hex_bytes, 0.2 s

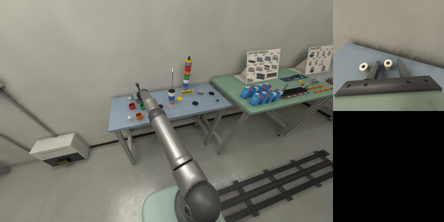R -298 636 875, -54 56 63, 76 1 65, 47. Base. Camera 1396, 0 69 72, 100 0 0

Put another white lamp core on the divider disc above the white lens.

8047FE80580080080092D800800800
